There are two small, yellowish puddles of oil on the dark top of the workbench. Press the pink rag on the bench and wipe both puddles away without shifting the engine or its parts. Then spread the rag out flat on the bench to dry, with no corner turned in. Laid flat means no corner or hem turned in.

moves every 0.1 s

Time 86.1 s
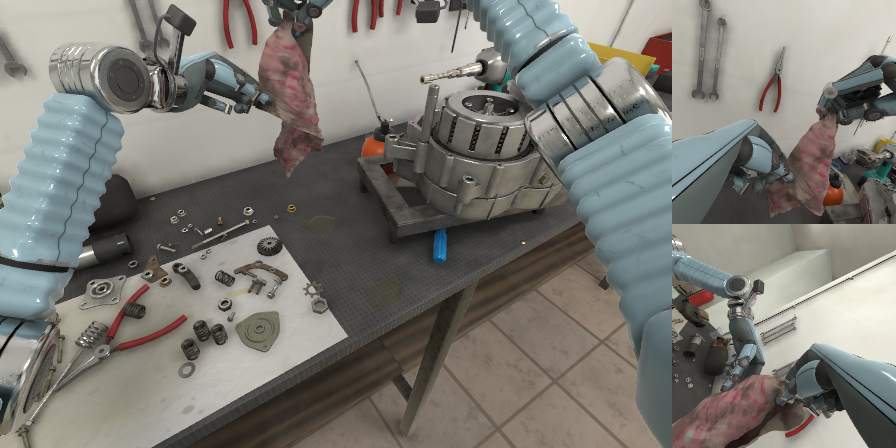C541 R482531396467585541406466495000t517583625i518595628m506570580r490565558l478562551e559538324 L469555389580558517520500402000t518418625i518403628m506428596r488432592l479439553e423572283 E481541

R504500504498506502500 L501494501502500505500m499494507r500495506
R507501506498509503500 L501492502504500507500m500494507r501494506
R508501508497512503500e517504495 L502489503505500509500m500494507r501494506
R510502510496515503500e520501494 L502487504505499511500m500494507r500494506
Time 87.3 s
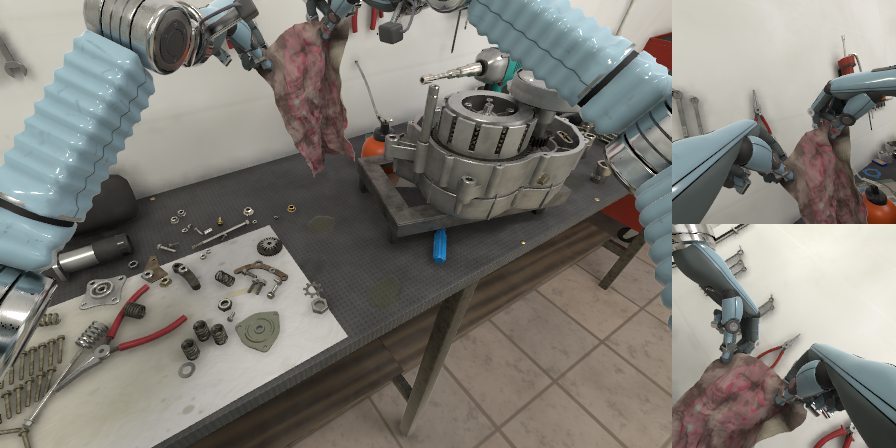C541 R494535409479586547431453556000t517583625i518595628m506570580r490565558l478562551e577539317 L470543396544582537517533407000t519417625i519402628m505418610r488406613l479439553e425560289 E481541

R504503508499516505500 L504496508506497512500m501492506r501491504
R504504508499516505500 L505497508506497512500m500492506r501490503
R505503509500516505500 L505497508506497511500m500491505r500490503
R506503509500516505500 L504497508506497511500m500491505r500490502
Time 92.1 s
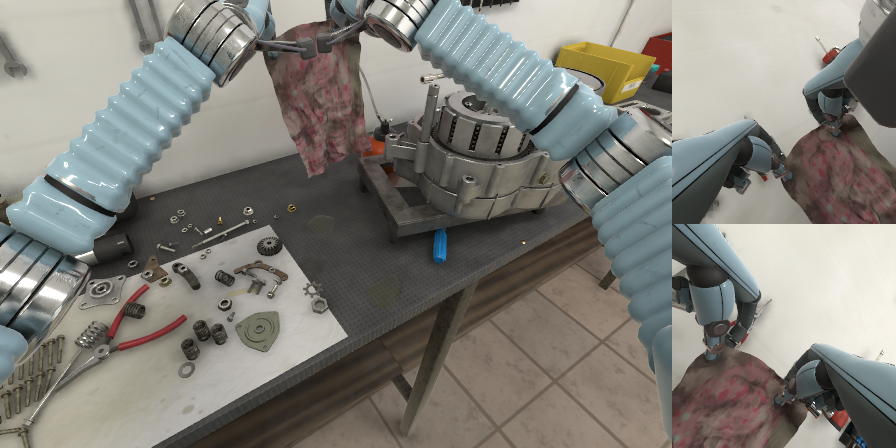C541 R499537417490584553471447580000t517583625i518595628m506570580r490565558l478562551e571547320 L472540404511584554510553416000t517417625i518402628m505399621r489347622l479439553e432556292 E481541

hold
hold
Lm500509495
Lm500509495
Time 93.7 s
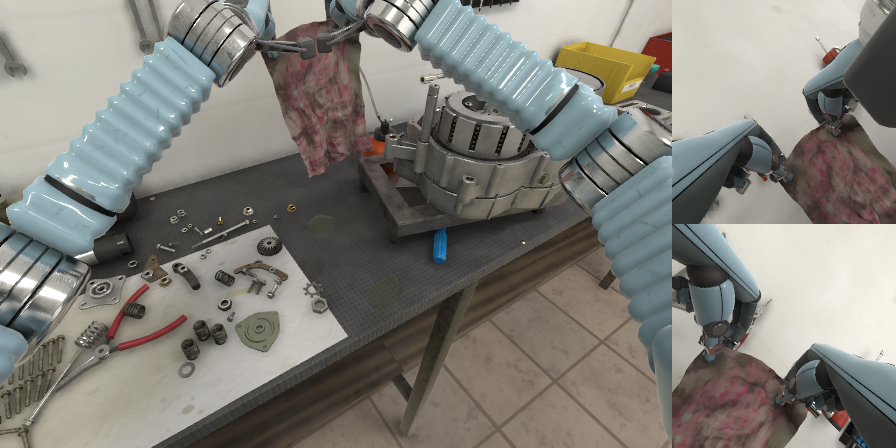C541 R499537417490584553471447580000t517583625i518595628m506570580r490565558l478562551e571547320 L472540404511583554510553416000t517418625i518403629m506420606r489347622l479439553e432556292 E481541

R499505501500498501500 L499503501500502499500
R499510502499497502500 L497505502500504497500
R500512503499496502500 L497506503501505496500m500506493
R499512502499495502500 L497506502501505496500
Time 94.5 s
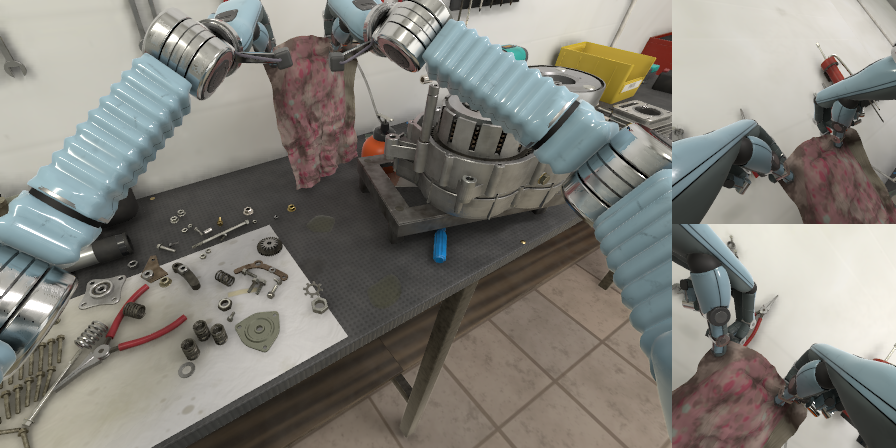C541 R498544419483585550467447578000t517583625i518595628m506570580r490565558l478562551e572550319 L472544406523582553506553415000t517418625i518403629m506422603r489347622l479439553e429559290 E481541

Lm500506493
hold
Lm500506493
R499500499
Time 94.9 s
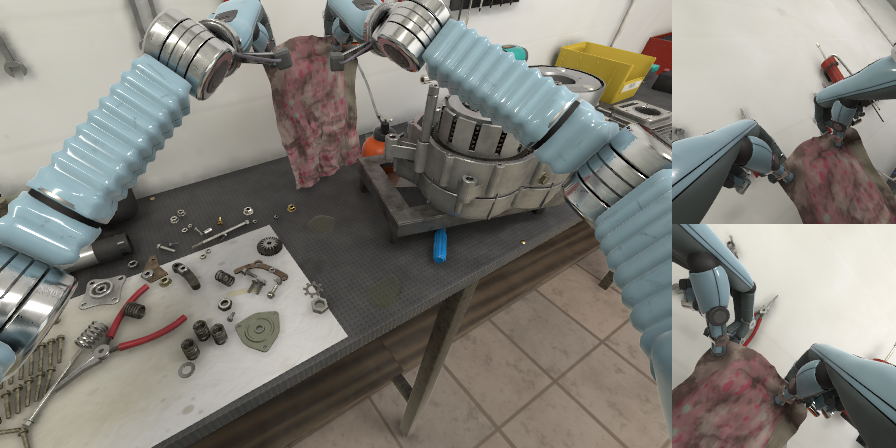C541 R498544419483585550467447578000t517583625i518595628m506570580r490565558l478562551e572550319 L471544406523582553506553415000t517418625i518403629m506424602r489347622l479439553e428559290 E481541

Lm500506493
hold
R500499499 Lm500506493
hold
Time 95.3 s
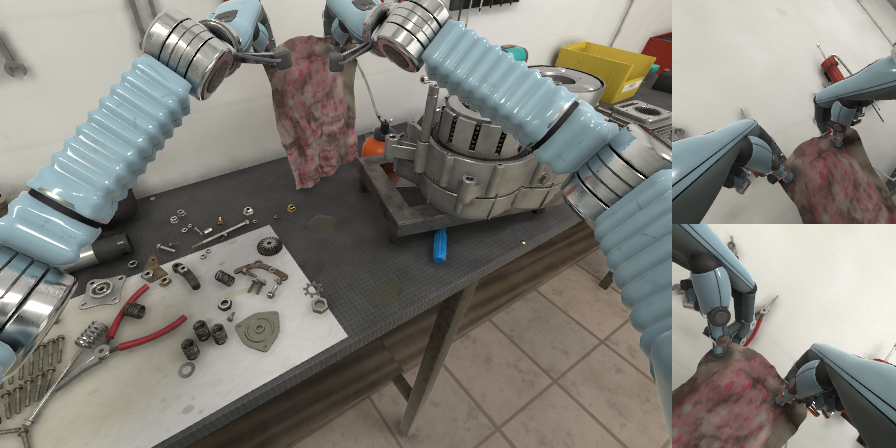C541 R498544419483585550467447578000t517583625i518595628m506570580r490565558l478562551e572550319 L471544406523582553506553415000t517418625i518403628m506426600r489347622l479439553e428559290 E481541

Lm500505493
Lm500505493
Lm500505493
Lm500505493
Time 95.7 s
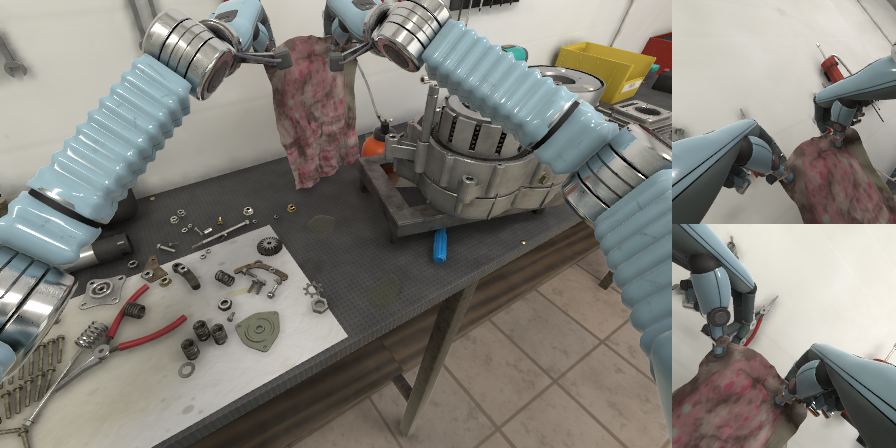C541 R498544419483585550467447578000t517583625i518595628m506570580r490565558l478562551e572550319 L472544406523582553506553415000t517418625i518403628m506428597r489347622l479439553e428559290 E481541

Lm500505493
Lm500505493
Lm500505493
Lm500504493
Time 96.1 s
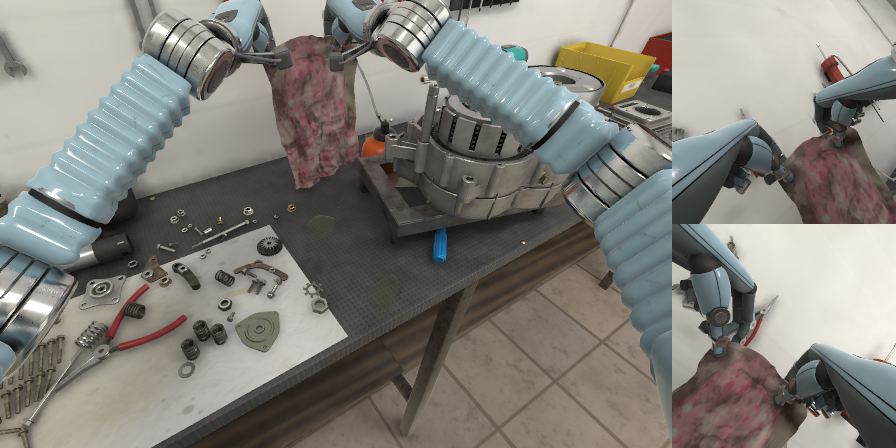C541 R498544419483585550467447578000t517583625i518595628m506570580r490565558l478562551e572550319 L472544406523582553506553415000t517418625i518403628m506431593r489347622l479439553e428559290 E481541

Lm499504493
Lm499504493
Lm500504493
Lm500504493
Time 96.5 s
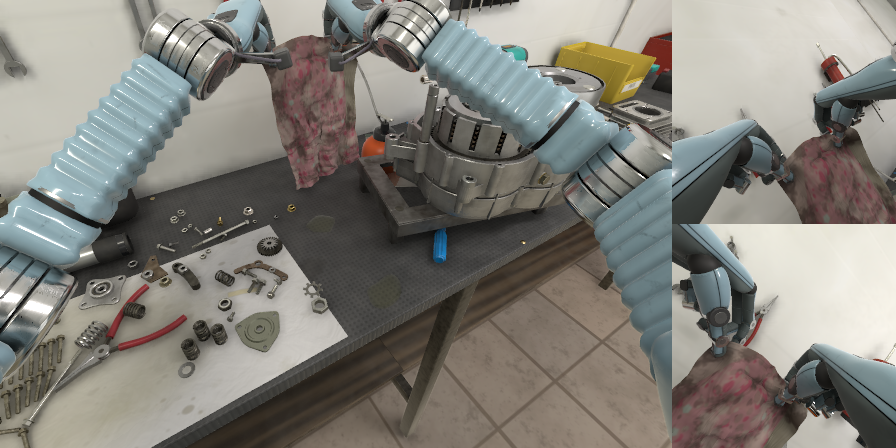C541 R498544419483585550467447578000t517583625i518595628m506570580r490565558l478562551e572550319 L472544406523582553506553415000t517418626i518403628m506433589r489347622l479439553e428559290 E481541

Lm500503493
Lm500503493
Lm500503493
Lm500503493
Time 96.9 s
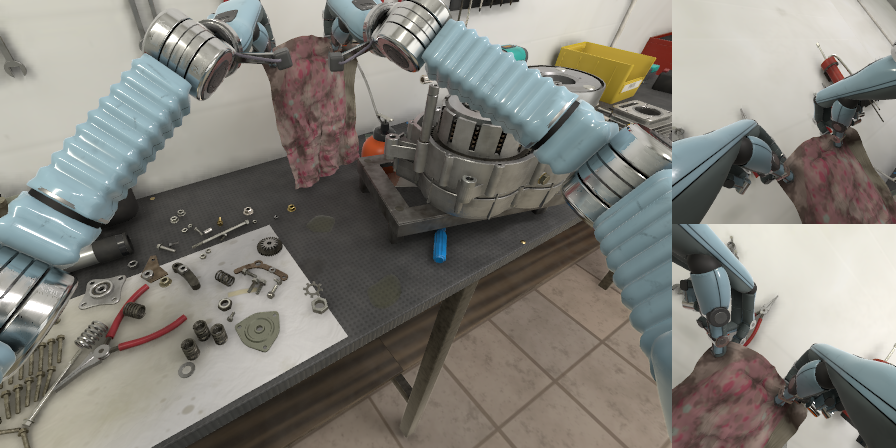C541 R498544419483585550467447578000t517583625i518595628m506570580r490565558l478562551e572550319 L472544406523582553506553415000t517418626i518403628m506433586r489347622l479439553e428559290 E481541

Lm499503493
R500501500 L501502500m499503493
R501505500 L501506500m500503493
R502511501 L502512501m500503493
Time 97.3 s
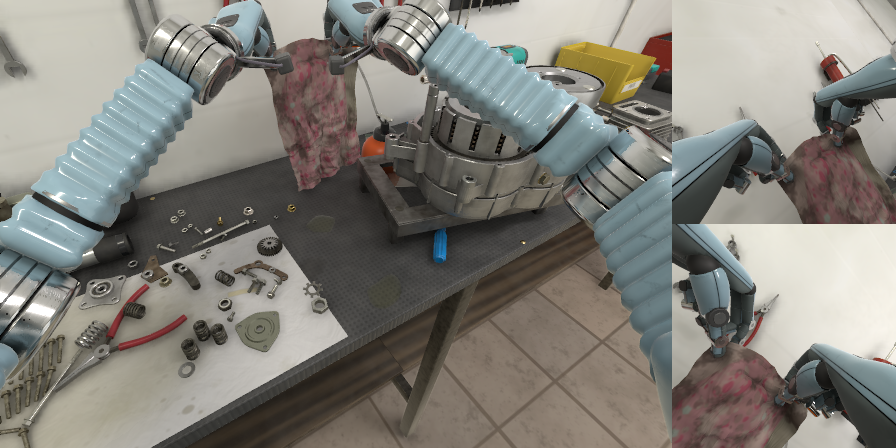C541 R498546419483585550467447578000t517583625i518595628m506570580r490565558l478562551e572551319 L472546406523582553506553415000t517418626i518403628m506433584r489347622l479439553e429560290 E481541

R504516502500499501500 L504517502m500503493
R505520501500499500500 L506522501m500503493
R506523499499499499500 L507526499499500501500e502512496
R506522493498499498500 L507527494498501501500m500503493
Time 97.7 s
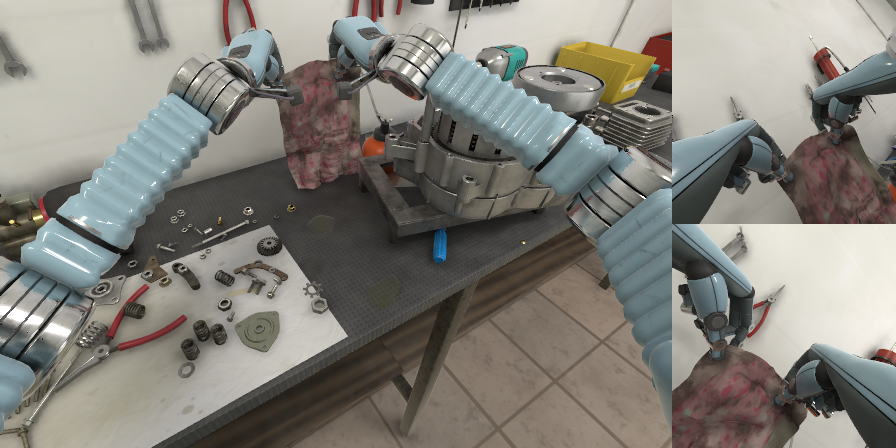C541 R500556419483586549465448578000t517583625i518595628m506570580r490565558l478562551e574555317 L474556406522583552505552415000t517418626i518403628m506434582r489347622l479439553e430565289 E481541

R507521487497499496500 L508527488496502500500
R508519481496499495500 L510527482495503500500
R508518477495499495500 L511527478494504500500m500503493
R509518475494499494500e518493491 L511528476493504500500
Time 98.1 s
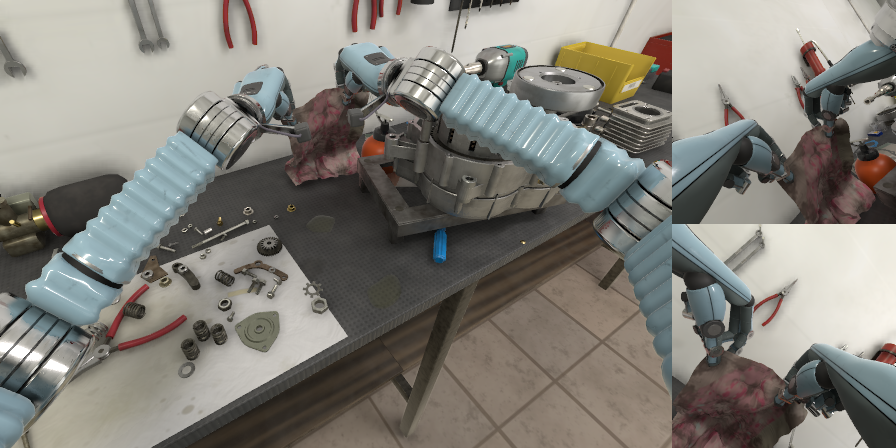C541 R504564410489589543461456581000t517583625i518595628m506570580r490565558l478562551e581557313 L479569398524586544501545411000t517418626i518403628m506434582r489347622l479439553e428572285 E481541

R508518474493499493500 L511528476493504501500
R508516475493499494500 L511527477492504501500
R507517476494499494500 L510526479492504500500m500502493
R505515478494499495500 L509524481492503500500
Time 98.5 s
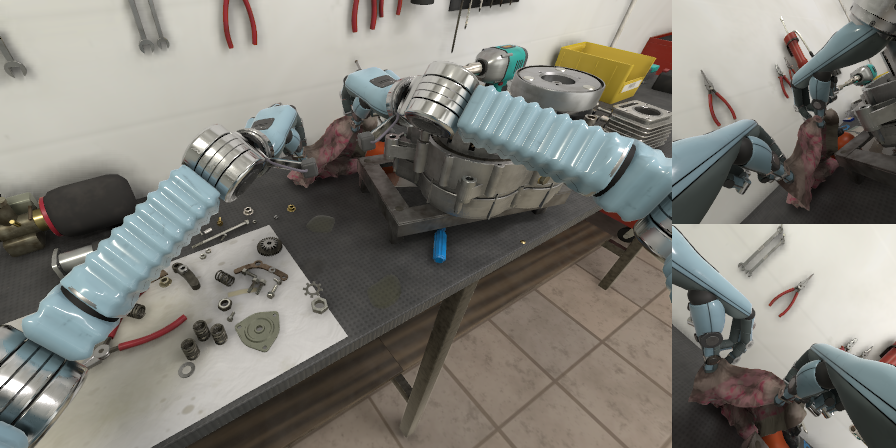C541 R508572399497594535456467584000t517583625i518595628m506570580r490565558l478562551e588554309 L484582387526591533496535406000t517418626i518404628m506434581r489347622l479439553e426578281 E481541

R503514479494498496500 L507522483491502501500t502479490e496502497
R502512480495498496500 L506520485490501501500m500502493
R501511482496498497500 L505518486489501501500
R499511483495498497500 L505518487489501501500
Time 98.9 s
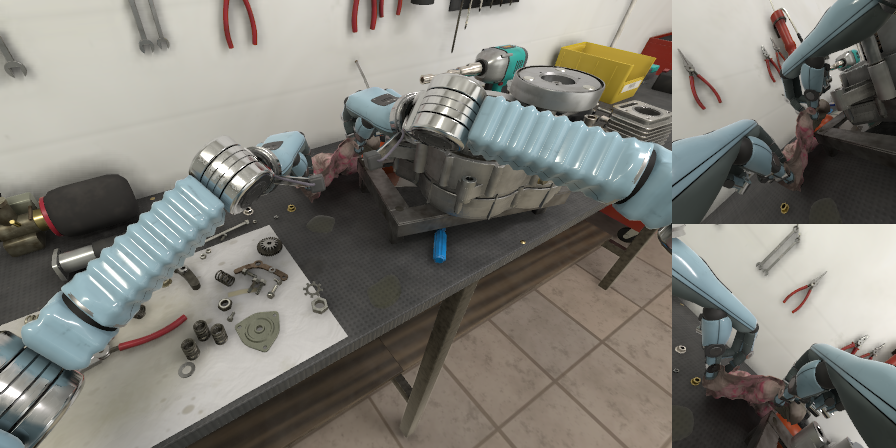C541 R509578390500596528452475584000t517583625i518595628m506570580r490565558l478562551e591553307 L486591380525595518494520402000t517418626i518404628m506434581r489347622l479439553e425579280 E481541

R499511483495498497500 L505518488489501501500m500502493
R499510482495498498500 L505518488489501501500
R500511482495498498500 L504518488490501502500
R500511482496497497500 L504518488490501502500m500502493
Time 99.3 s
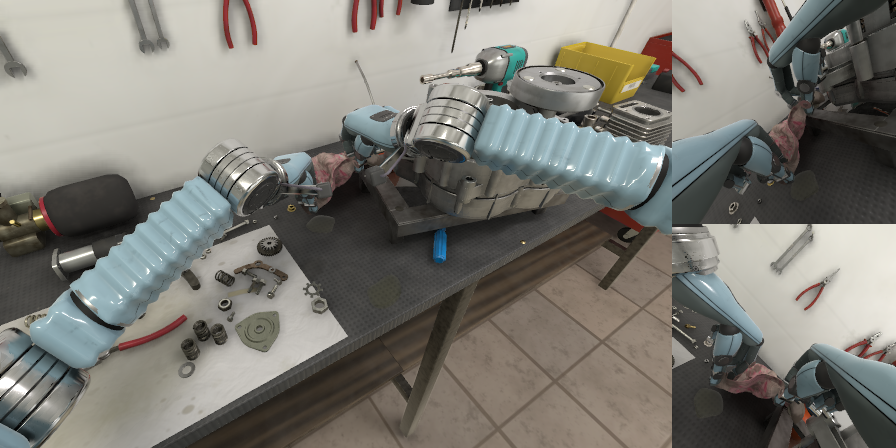C541 R509583382503598522449483584000t517583625i518595628m506570580r490565558l478562551e593552305 L488600374523597502492504400000t517419626i518404628m506434580r489347622l479439553e426579281 E481541

R500511482496497497500 L505518487490501501500
R500510484496498498500 L505517488490501501500
R499509485496498498500 L504516489491500501500m500502493
R499507488497498498500 L503512492493500501500
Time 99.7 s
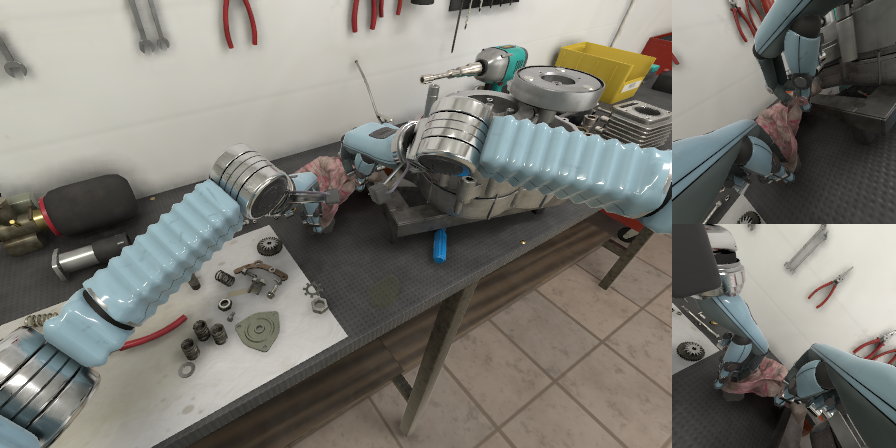C541 R509588375506598517445489583000t517583625i518595628m506570580r490565558l478562551e595551303 L490607368521597488492490401000t517419626i518404628m506435580r489347622l479439553e428580281 E481541

R500505492498499499500 L502508494495500500500
R500503496498500499500 L501504497497500500500
hold
hold
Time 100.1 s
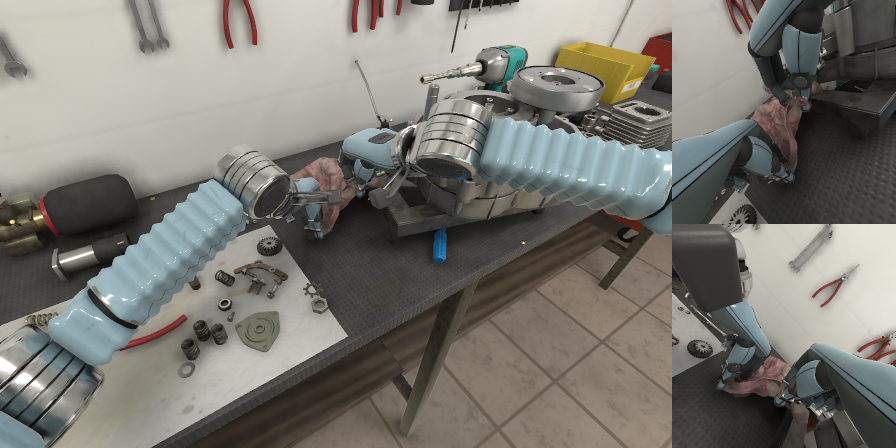C541 R509589373507599515445491583000t517583625i518595628m506570580r490565558l478562551e596551303 L491609367521597485492486401000t517419626i518404628m506435580r489346622l479439553e429580282 E481541

L500501499
R500499499
hold
R500499500 L500500500500501500500
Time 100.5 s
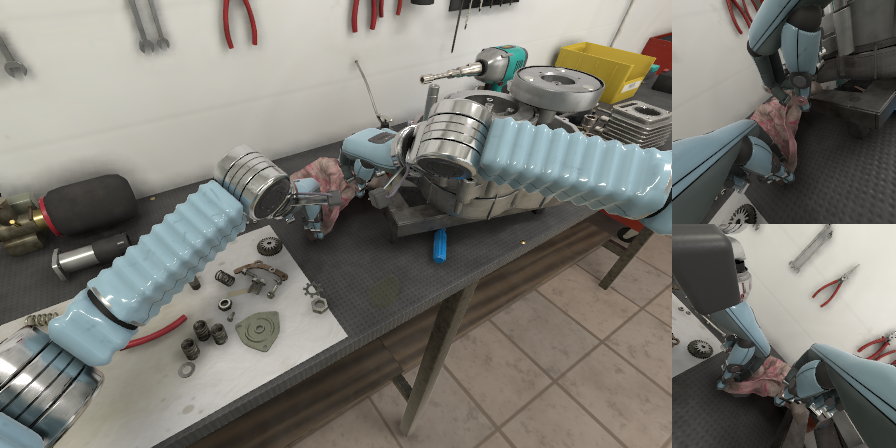C541 R509589373507599515445491583000t517583625i518595628m506570580r490565558l478562551e596551303 L491609367521597485491486401000t517419626i518404628m506435580r489346622l479439553e429580281 E481541

R500499501500502500500 L502499502500503500500
R500498502501503499500 L504498504499504500500
R501498502501504499500 L507498506499506500500
R502499502501504499500 L509499507500507499500
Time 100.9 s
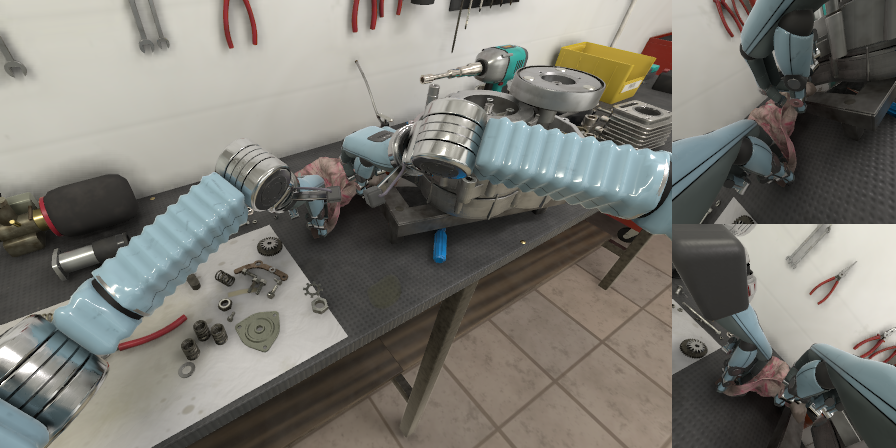C541 R509588374509598515449491586000t517583625i518595628m506570580r490565558l478562551e595552304 L493608369520597483484486402000t517419626i518404628m506435580r489347622l479439553e430578283 E481541

R502500502 L509501506501505499500
R502502502500501500500 L507502505500503500500m500502493
R502503501 L505503502500502500500r500500501
R501503500 L503504500
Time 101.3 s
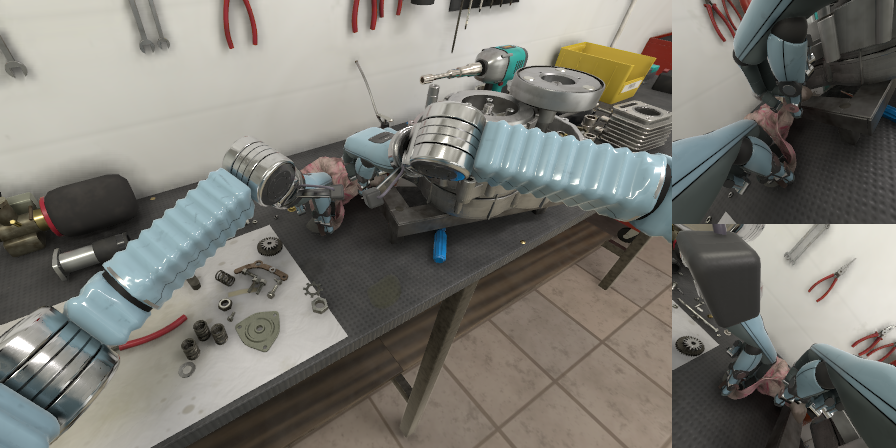C541 R510589375509598515450491586000t517583625i518595628m506570580r490565558l478562551e594553304 L496609371519597483480487403000t517419626i518404628m506435580r488347622l479439553e433577285 E481541

hold
Lr501499501
hold
Lr502498501
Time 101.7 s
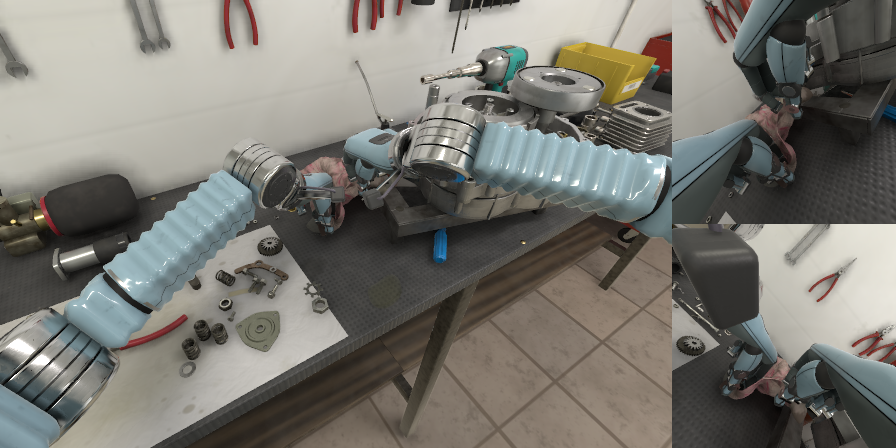C541 R510589375509598515450491586000t517583625i518595628m506570580r490565558l478562551e595553304 L496609371519597484480488403000t517419626i518404628m506435580r488347623l479439553e433577284 E481541

R500500500
Lr502497500
R501501501 L501504500
Lr501497498
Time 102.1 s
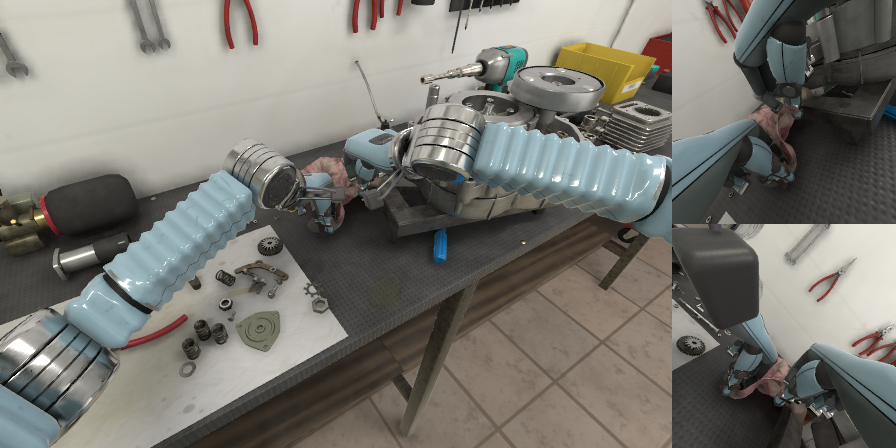C541 R510590375509598515450491586000t517583625i518595628m506570580r490565558l478562551e595553304 L496609371519597484480488403000t517419626i518404628m506435580r490347623l479439553e433577284 E481541

Lr500498498
Lm500502493r499498497
Lr498499499
L500502499r497499500
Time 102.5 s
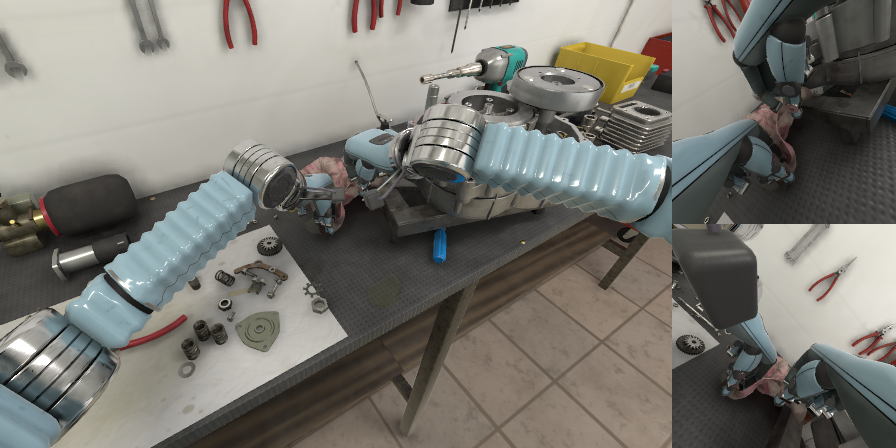C541 R510590375509598515450491586000t517583625i518595628m506570580r490565558l478562551e595553304 L496609371519597483480487403000t517419626i518404628m506435580r488346620l479439553e433577284 E481541

R497500497e499499501 L494502495r498500502
R492501492e496500503 L486503488r499502504
R489501488e494502504 L478503482
R487500488 L473503479r500506505
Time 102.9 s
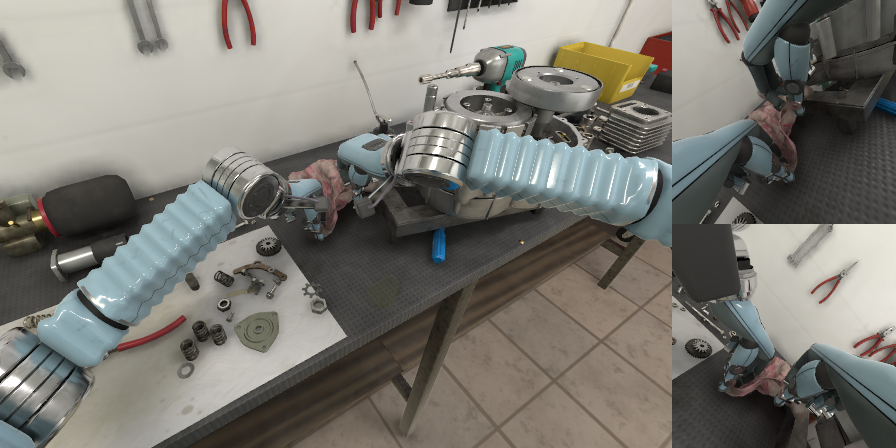C541 R507590371509598515450491586000t517583625i518595628m506570580r490565558l478562551e593553305 L490609366519597484479488403000t517419626i518404628m506435580r488343622l479439553e427579281 E481541

R495500493 L488504489r501510504e487501494
R507500501 L511504503r501511504
R517500506 L528504512m500502493r500509503
R520500507 L538505514r501506501
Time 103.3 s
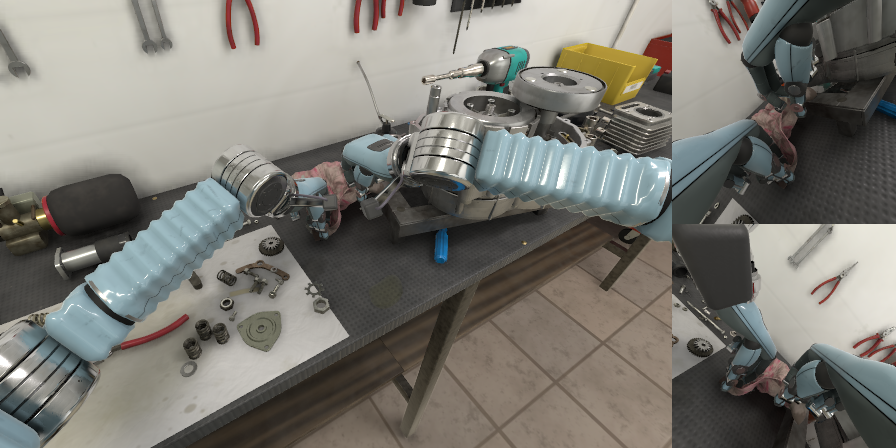C541 R510590372509598516450491586000t517583625i518595628m506570580r490565558l478562551e595552304 L495609369519597484480488403000t517419626i518404628m506435579r488353625l479439553e429578282 E481541

R511501501 L520506503r502499498
R497500493 L492506486r503492496
R486499487 L473505476r503489496
R482499486 L465503474r501490496
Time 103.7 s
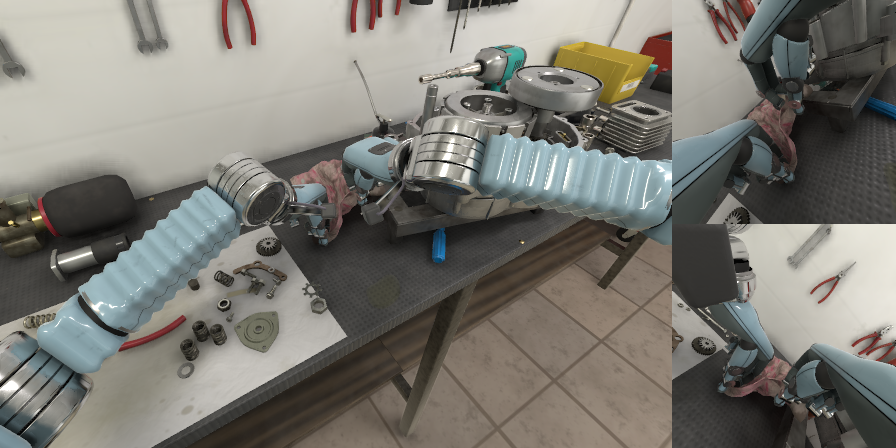C541 R508590368509598515450491586000t517583625i518595628m506570580r490565558l478562551e596552303 L491610363519597484479488403000t517419626i518404628m506436579r492343620l479439553e427580280 E481541

R494500492 L485502487r497494499
R508500501 L514501505498500500500m500502493r494501502
R519500507 L533501515r494507505
R521501508 L538502517r495509505
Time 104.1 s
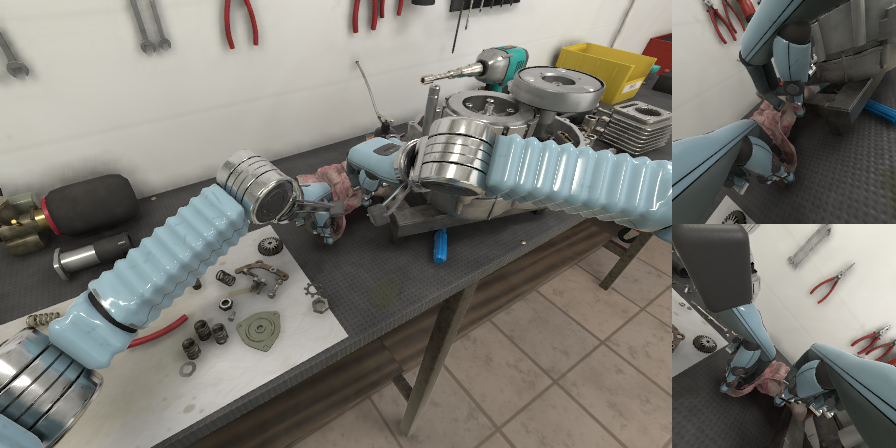C541 R512590369509598516450491586000t517583625i518595628m506570580r490565558l478562551e597552302 L497609365519597483480487403000t517419626i518404628m506436579r485344621l479439553e429580281 E481541

R510501501 L518504504r499509504
R496500492 L490505486r505509504
R485499487 L471505475r507510504
R483499486 L465504473r506511503
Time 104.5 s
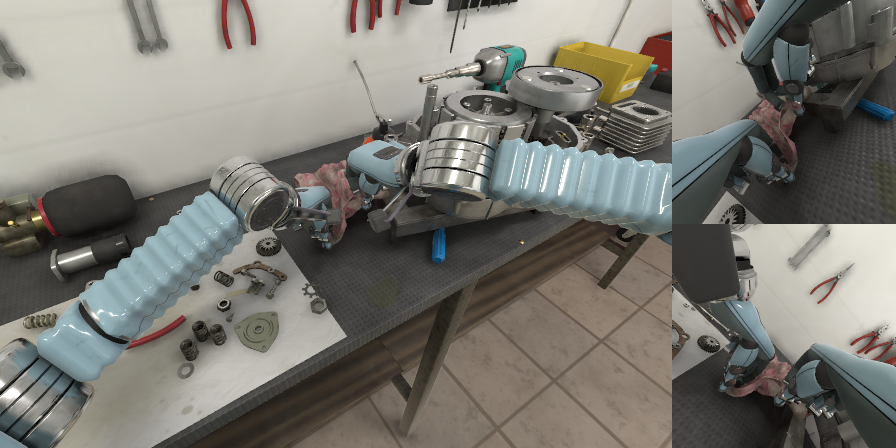C541 R511590366509598515450491586000t517583625i518595628m506570580r490565558l478562551e598552301 L495609361519597484479488403000t517419626i518404628m506436579r489348623l479439553e427582279 E481541

R494500492 L485504486r505509502
R509500501 L514504505r502504500e511494509
R518500507 L533504514r498499499
R521501508 L538504516r494490497
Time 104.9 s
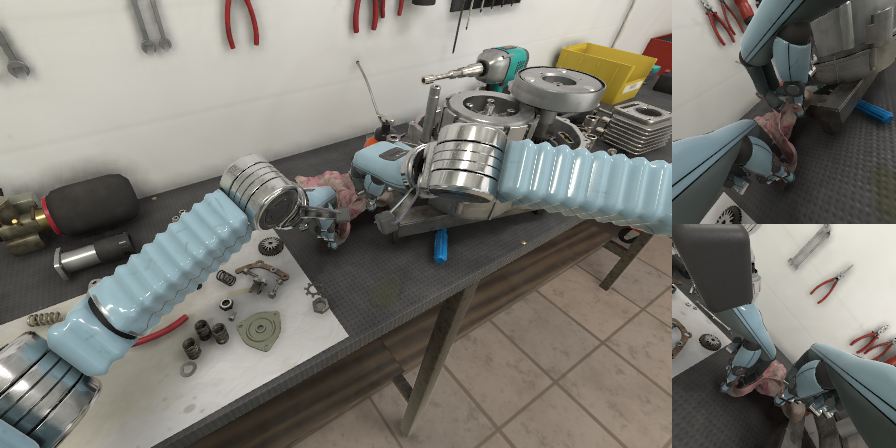C541 R514590366509598516450491586000t517583625i518595628m506570580r490565558l478562551e599551300 L499609362519597483479487403000t517419626i518404628m506436579r491355623l479439553e429581281 E481541

R511500501 L518504504r493488497
R496500492e499498501 L490504487r493489496
R485500487 L471504477r496491497
R483499486 L465503475r498496500
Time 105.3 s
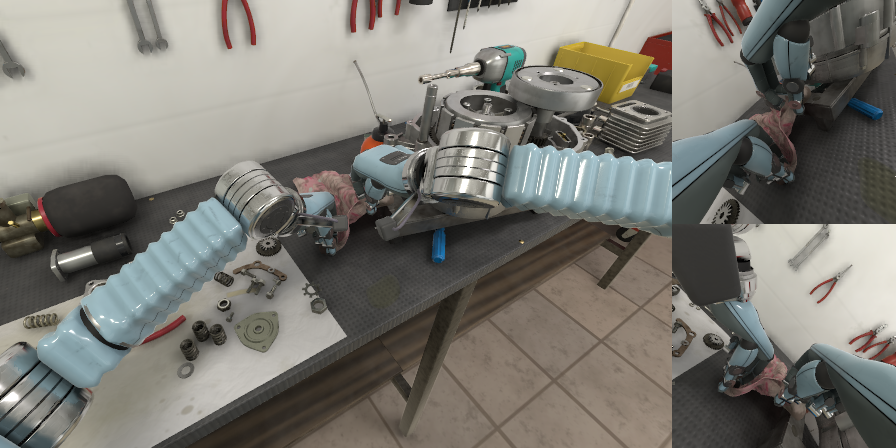C541 R512590362509598515450491586000t517583625i518595628m506570580r490565558l478562551e600550299 L495610357519597484479488403000t517419626i518404628m506436579r485340618l479439553e427582279 E481541

R493499493 L485502487r503503505
R508500502 L514502505r506504504
R519501507 L533502515r507506504
R522501507 L538504516
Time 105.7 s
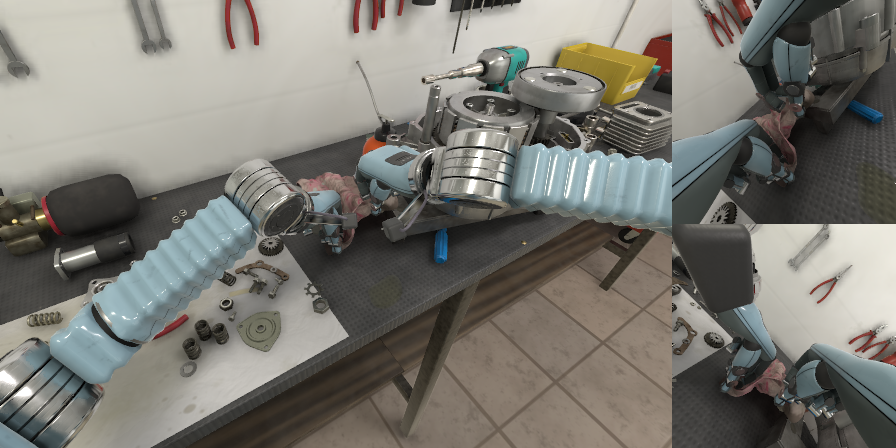C541 R516590363509598515450491586000t517583625i518595628m506570580r490565558l478562551e602548297 L501609359519597483479487403000t517419626i518404628m506436579r490344622l479439553e429582280 E481541

R511500501 L518504503
R495500492 L490504486
R485499487 L472504476m500502493
R483499485 L466503474
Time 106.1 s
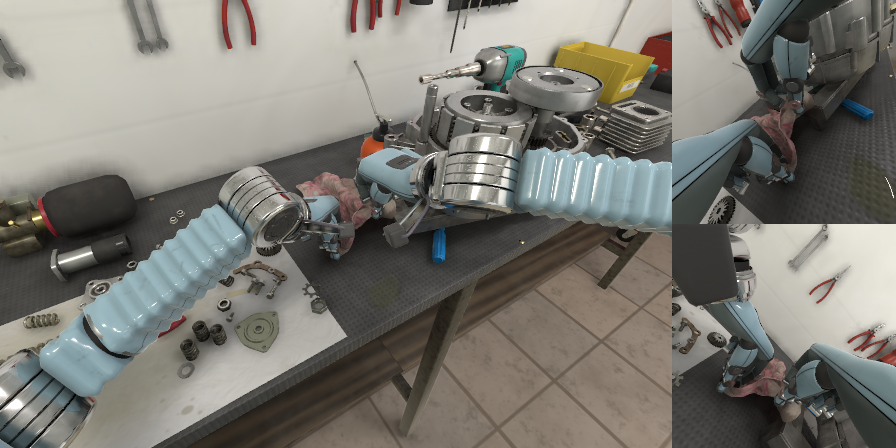C541 R514590359509598516450491586000t517583625i518595628m506570580r490565558l478562551e602548296 L497609354519597484479488403000t517419626i518404628m506436579r493341621l479439553e427584278 E481541

R497500484499497502500 L488502478e484505489
R517500481497494505500 L520502483e508502502
R528500476496491508500 L534502480e518504505
R527500473495489510500 L530503472e514507500
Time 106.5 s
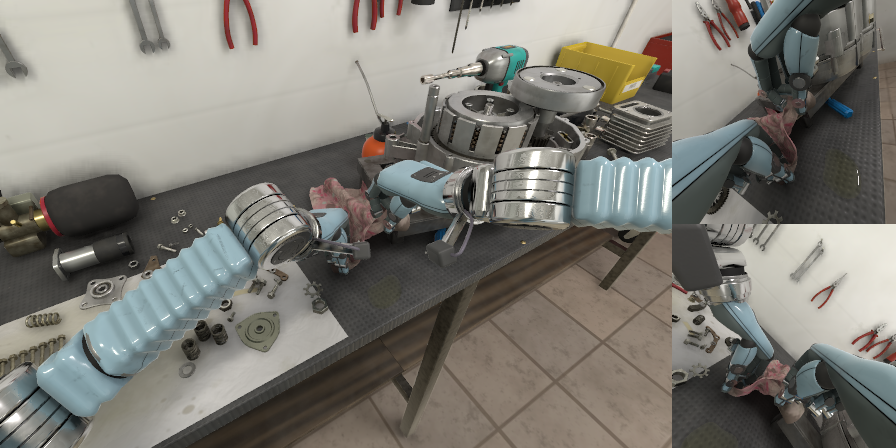C541 R519590351501599513444490582000t517583625i518595628m506570580r490565558l478562551e610538286 L502609347519597484479488403000t517419626i518404628m506436579r492342621l479439553e427586276 E481541

R520499474495489510500 L520503470
R513498476496489509500 L514503473
R512500478495489507500 L512503476
R511502480494491505500 L509503479
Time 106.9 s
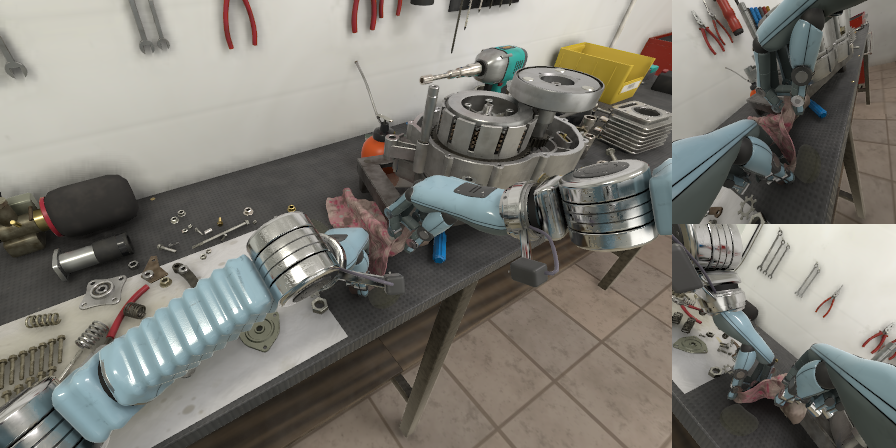C541 R526590340485599504431487571000t517583625i518595628m506570580r490565558l478562551e610512274 L510609335519597484480488403000t517419626i518404628m506436579r492341621l479439553e430590274 E481541

R510500484496494504500 L507502482
R508500486497495503500 L506502484
R507501486496495503500 L505503484
R508502486496495504500 L502503481
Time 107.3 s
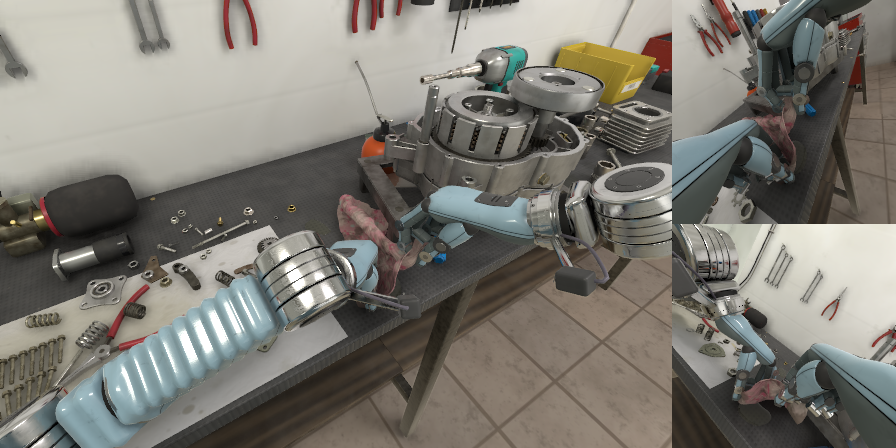C541 R528590333479598498426486566000t517583625i518595628m506570580r490565558l478562551e612512268 L512609328519597484479488403000t517419626i518404628m506436579r492341621l479439553e431592273 E481541

R510501485496494504500 L497503476
R513500489497494504500 L502503481
R517501499498496502500 L519502499
R521501507498498501500 L535502514
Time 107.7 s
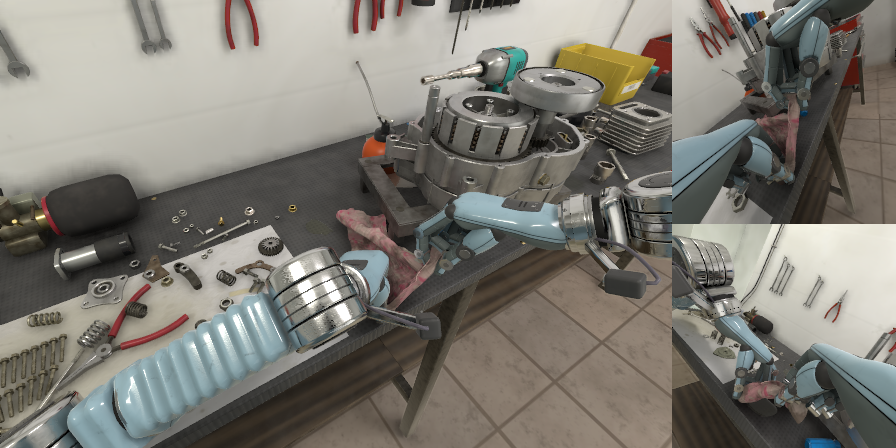C541 R535590330475597493423485561000t517583625i518594628m506570580r490565558l478562551e614513263 L517609325519597484479488403000t517419626i518404628m506436579r492344622l479439553e434594272 E481541

R523501509498499501500 L541503519e535490519
R514501504499499501500 L527504509e521493511
R498500495499498501500 L496504491
R486500488 L473504477
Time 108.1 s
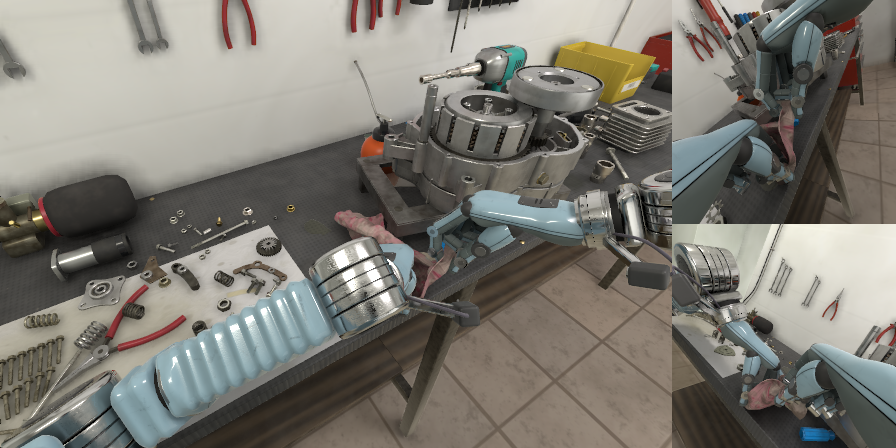C541 R537591330473596490421484560000t517583625i518594628m506570580r490565558l478562551e613512262 L522609326519597484479488403000t517419626i518404628m506436579r493342621l479439553e440591276 E481541

R482500484499499500500 L463503472e459501488
R490499489499498501500 L476502480e471494496
R506499500 L507502500e504493507
R518500507499499501500 L532503515
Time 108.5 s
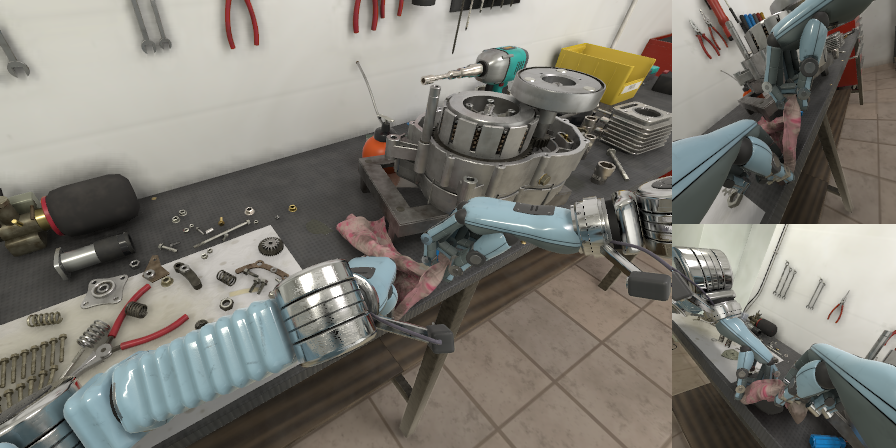C541 R537590327473596489421484559000t517583625i518594628m506570580r490565558l478562551e614512262 L519609322519597484479488403000t517419626i518404628m506436579r492345622l479439553e433591275 E481541

R522501508 L541504519
R514501504 L527504510
R498500495 L496504491
R487500487 L473504476
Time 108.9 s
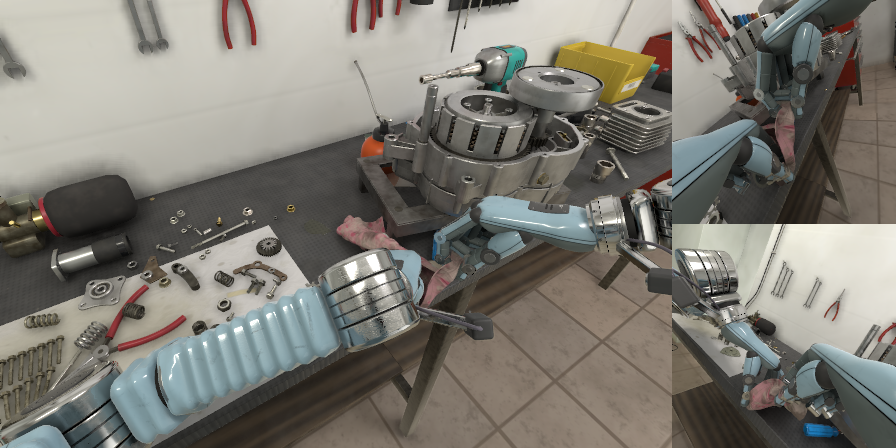C541 R539591327472595488421484559000t517583625i518594628m506570580r490565558l478562551e613512260 L524609322519597484479488403000t517419626i518404628m506436579r493341621l479439553e440589277 E481541

R482499484 L463503472
R489499489 L476502481
R506500499 L508502500e507497505
R519500506e501502495 L532503515
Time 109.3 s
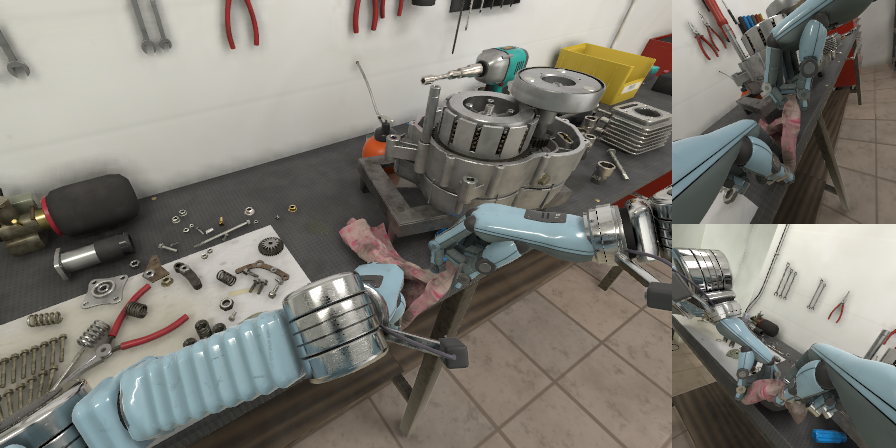C541 R539590324473595488420485559000t517583625i518594628m506570580r490565558l478562551e614511259 L521609319519597484479488403000t517419626i518404628m506436579r492344622l479439553e434591274 E481541

R522500509 L540503519
R514501504 L526504509m500502493
R498501494 L496504491
R486499487 L473504477
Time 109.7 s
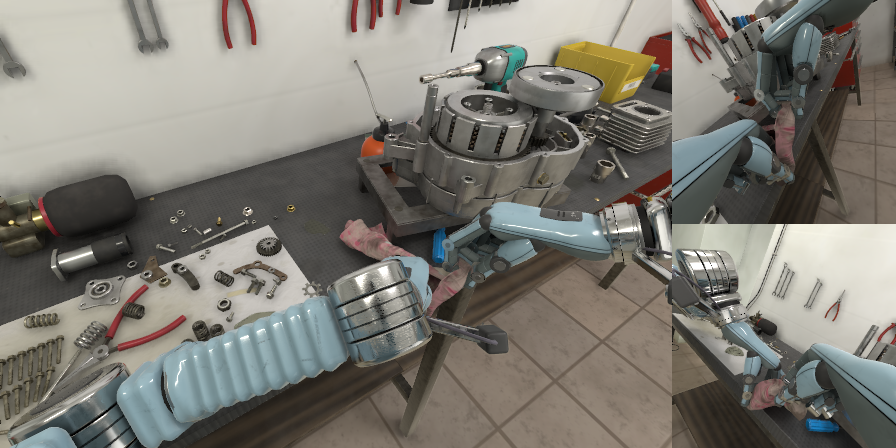C541 R541591323472595488421484559000t517583625i518594628m506570580r490565558l478562551e613511257 L526609319519597484479488403000t517419626i518404628m505436579r493342621l479439553e442590277 E481541

R483499485 L464503472
R490499489 L477503480
R505500499 L508503500
R518500507 L531503515e528492515
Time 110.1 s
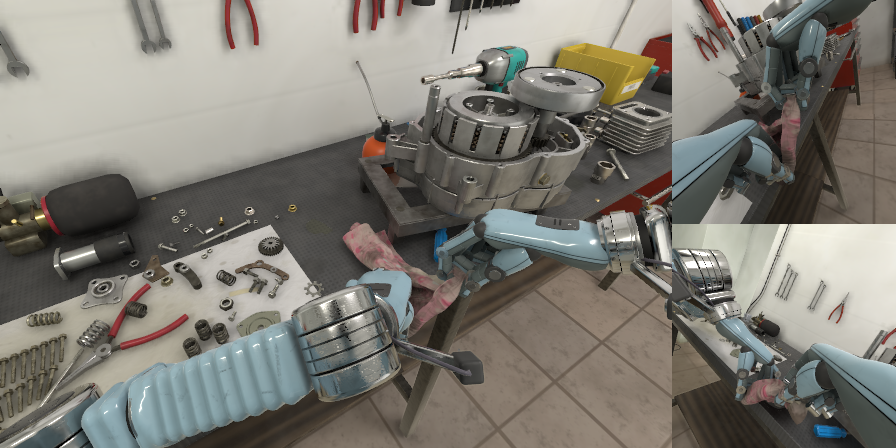C541 R541590321473596488420484559000t517583625i518594628m506570580r490565558l478562551e614510255 L523609316519597484479488403000t517419626i518404628m505436579r492344622l479439553e436593274 E481541

R523501509 L540503519e535489516
R515501504 L526504510
R498500494 L496504491
R486500487 L473504477
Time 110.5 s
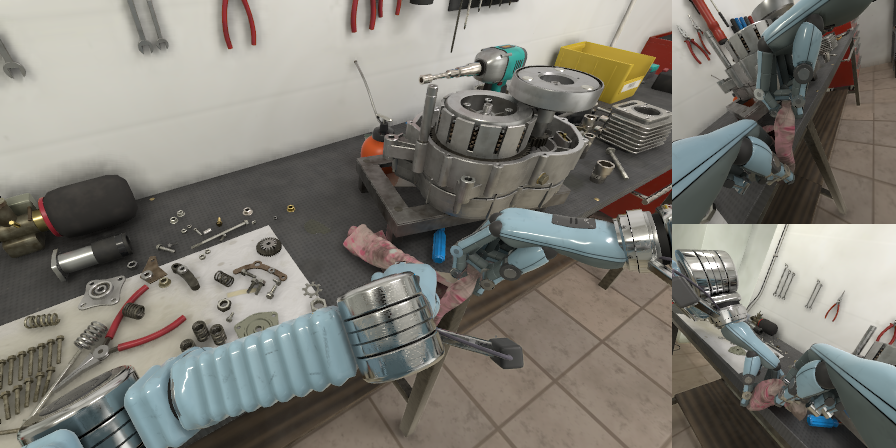C541 R543591321472595488421484559000t517583625i518594628m506570580r490565558l478562551e613510254 L528609316519597484479488403000t517419626i518404628m505436578r493342621l479439553e443590277 E481541

R482499484 L464503472e461500492
R486499487 L469503476e465493496
R493500494 L483502488
hold
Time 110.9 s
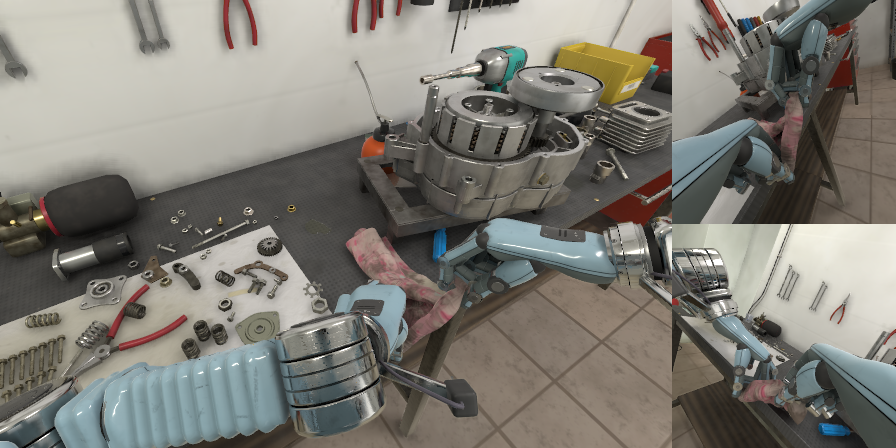C541 R539591316473595488420484559000t517583625i518594628m506570580r490565558l478562551e614509252 L519609309520597484479488403000t517419626i518404628m505436578r494342621l479439553e431590274 E481541

hold
Lm501502493
hold
hold
